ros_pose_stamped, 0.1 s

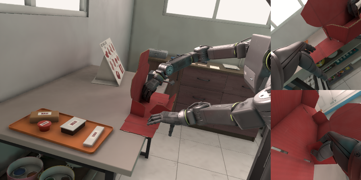R 580 -68 827, 30 2 -95, 28 95 11, 0, tips 15 30 101, 17 40 105, 3 36 104, -9 33 100, -19 39 91. L 457 230 827, 35 -18 -92, -93 6 -36, 81, tips 12 11 103, 17 -89 104, 4 -90 105, -11 -90 102, -24 -88 86. Base. Camera 407 1018 1261, 21 -92 -34, -96 -26 12
right_pose: {position: {x: 0.5801, y: -0.0679, z: 0.8265}, orientation: {x: 0.151, y: 0.977, z: 0.032, w: 0.148}}
right_gripper: {position: 0.0000}
right_thumb: {thumb_x: 0.0153, thumb_y: 0.0302, thumb_z: 0.1012}
right_index: {index_x: 0.0175, index_y: 0.0397, index_z: 0.1046}
right_middle: {middle_x: 0.0033, middle_y: 0.0355, middle_z: 0.1042}
right_ring: {ring_x: -0.0094, ring_y: 0.0333, ring_z: 0.1002}
right_little: {little_x: -0.0193, little_y: 0.0385, little_z: 0.0914}
left_pose: {position: {x: 0.4565, y: 0.2300, z: 0.8266}, orientation: {x: -0.661, y: 0.723, z: -0.187, w: 0.070}}
left_gripper: {position: 0.0806}
left_thumb: {thumb_x: 0.0125, thumb_y: 0.0107, thumb_z: 0.1032}
left_index: {index_x: 0.0175, index_y: -0.0889, index_z: 0.1043}
left_middle: {middle_x: 0.0038, middle_y: -0.0898, middle_z: 0.1050}
left_ring: {ring_x: -0.0106, ring_y: -0.0899, ring_z: 0.1017}
left_little: {little_x: -0.0241, little_y: -0.0882, little_z: 0.0856}
base: {forward: 0.0000, left: 0.0000, turn_left: 0.000}

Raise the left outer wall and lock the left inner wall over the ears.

right_pose: {position: {x: 0.5795, y: -0.0674, z: 0.8133}, orientation: {x: 0.152, y: 0.978, z: 0.031, w: 0.137}}
right_thumb: {thumb_x: 0.0185, thumb_y: 0.0637, thumb_z: 0.0804}
right_index: {index_x: 0.0143, index_y: 0.0163, index_z: 0.0907}
right_middle: {middle_x: 0.0056, middle_y: 0.0255, middle_z: 0.0976}
right_ring: {ring_x: -0.0090, ring_y: 0.0321, ring_z: 0.0995}
right_little: {little_x: -0.0227, little_y: 0.0393, little_z: 0.0919}
left_pose: {position: {x: 0.4280, y: 0.2448, z: 0.8086}, orientation: {x: -0.646, y: 0.712, z: -0.227, w: 0.155}}
left_thumb: {thumb_x: 0.0129, thumb_y: 0.0105, thumb_z: 0.1034}
left_index: {index_x: 0.0179, index_y: -0.0883, index_z: 0.1046}
left_middle: {middle_x: 0.0037, middle_y: -0.0891, middle_z: 0.1050}
left_little: {little_x: -0.0241, little_y: -0.0883, little_z: 0.0856}
base: {forward: 0.0000, left: 0.0001, turn_left: 0.000}
